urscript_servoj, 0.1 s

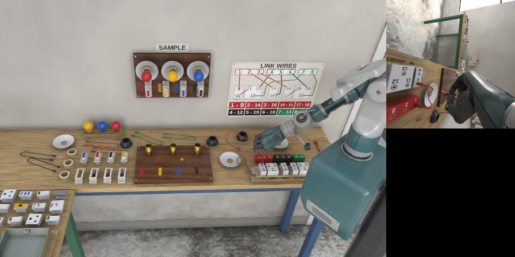R joints -61 116 27 128 -34 -5 54, 460 -131 974, 71 11 -70, -16 99 -1, 0, tips 18 39 107, 19 52 109, 7 45 62, -10 43 56, -22 42 50. Torso joints 753. Base. Camera -174 768 1916, 59 -51 -63, -63 -77 3
servoj([-1.0647, 2.0291, 0.4782, 2.2264, -0.5849, -0.0867, 0.9361])
rq_move(255)
set_thumb([0.018, 0.039, 0.107])
set_index([0.019, 0.052, 0.109])
set_middle([0.007, 0.045, 0.062])
set_ring([-0.010, 0.043, 0.056])
set_little([-0.022, 0.042, 0.050])
set_torso([0.753])
set_base([0.000, 0.000, 0.0000])

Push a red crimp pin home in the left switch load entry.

servoj([-1.1562, 2.0119, 0.4280, 2.2834, -0.9361, -0.2720, 1.1188])
set_thumb([0.020, 0.053, 0.098])
set_index([0.022, 0.037, 0.099])
set_middle([0.007, 0.045, 0.061])
set_ring([-0.011, 0.044, 0.055])
set_base([0.000, 0.000, 0.0001])
